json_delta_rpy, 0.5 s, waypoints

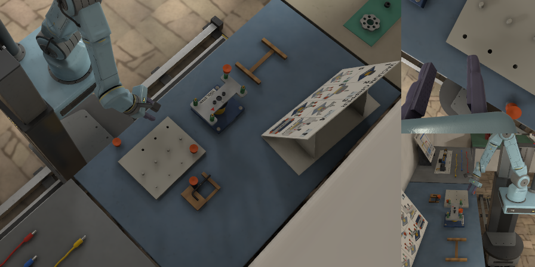R 100 -395 927, 37 -44 -82, -76 -65 0, 40. Base. Camera -267 -945 2387, 28 25 -93, 70 -72 2

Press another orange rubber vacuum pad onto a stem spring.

{"arm": {"position": {"x": -153.1, "y": 61.1, "z": -51.7}, "rotation": {"roll": 5.5, "pitch": 4.4, "yaw": -9.5}}, "base": {"forward": -0.1, "left": 0.0, "turn_left": 0.0}}
